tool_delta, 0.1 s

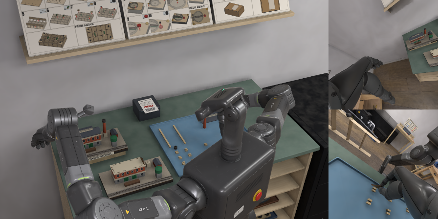R 335 1399 1544, 2 100 -5, 37 -5 -93, 0, tips 15 40 124, 17 53 125, 7 45 63, -10 42 57, -21 40 53. L -334 953 1034, 0 100 0, 71 0 -71, 96, tips 15 12 123, 21 -106 124, 4 -106 125, -13 -107 122, -28 -104 102. Base. Camera 1454, 1 60 80, 100 -1 0

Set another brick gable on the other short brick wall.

R493499499500500502500t501510497i502490496m500500500r500500500l500501500 L500500500 B500500500
